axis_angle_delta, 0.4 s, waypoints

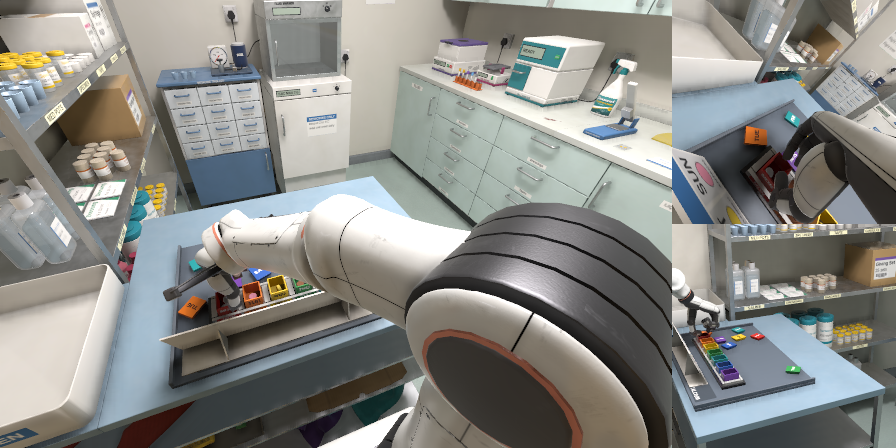R 519 223 52, 0 0 -100, 94 33 0, 11, tips 24 44 155, 25 90 157, 8 62 105, -14 57 93, -31 56 84. Base. Camera 21 128 632, 72 -27 -64, -34 -94 0

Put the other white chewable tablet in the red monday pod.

position: 6.4 -11.6 9.3; rotation: 0.01 -0.01 -1.00 16.6; gripper: 1.0; thumb: 0.0 0.0 0.0; index: 0.0 0.0 0.0; middle: 0.0 0.0 0.0; ring: 0.0 0.0 0.0; little: 0.1 0.0 -0.1
base: 0.0 0.0 0.0
